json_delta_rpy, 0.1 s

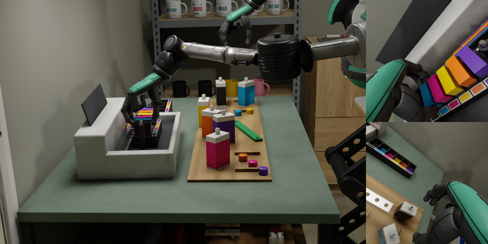R 427 -432 244, -1 0 -100, 100 0 -1, 63, tips 15 8 124, 23 86 126, 6 86 125, -10 40 66, -22 39 59. L 689 98 111, -1 21 -98, -100 -4 0, 39, tips 12 -18 124, 23 -72 125, 5 -73 124, -10 -43 56, -22 -41 51. Base. Camera 433 1465 528, 10 -95 -29, -99 -9 -4

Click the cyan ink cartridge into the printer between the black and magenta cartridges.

{"right": {"grip": 0.65}, "left": {"position": {"x": 0.7, "y": 0.2, "z": 7.8}, "rotation": {"roll": 0.1, "pitch": -0.2, "yaw": 0.1}, "grip": 0.26, "thumb": {"thumb_x": -3.9, "thumb_y": 20.1, "thumb_z": 10.7}, "index": {"index_x": 0.4, "index_y": -8.8, "index_z": 3.5}, "middle": {"middle_x": 0.9, "middle_y": -10.2, "middle_z": 4.4}}}
